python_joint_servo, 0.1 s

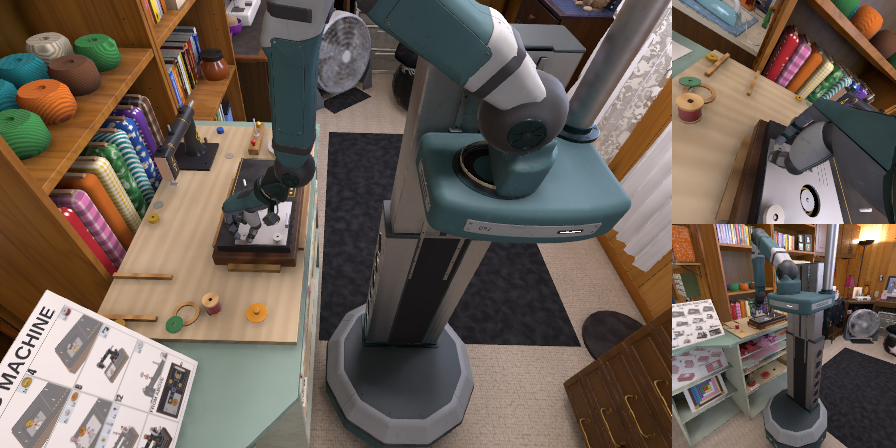R joints 99 49 128 -36 13, 23 -463 965, 11 -7 -99, -32 -95 3, 5, tips 16 33 124, 18 60 126, 6 45 62. Torso joints 838. Base. Camera 545 -262 1606, -66 1 -75, -2 100 2
arm.servo_j([1.724, 0.854, 2.226, -0.623, 0.220])
arm.gripper.move(0.005)
arm.move_thumb(0.016, 0.033, 0.124)
arm.move_index(0.018, 0.060, 0.126)
arm.move_middle(0.006, 0.045, 0.062)
torso.move(0.838)
base.move(0.000, 0.000, 0.000)

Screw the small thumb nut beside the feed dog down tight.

arm.servo_j([1.743, 0.858, 2.239, -0.647, 0.306])
arm.gripper.move(0.000)
arm.move_thumb(0.022, 0.057, 0.113)
arm.move_index(0.020, 0.033, 0.113)
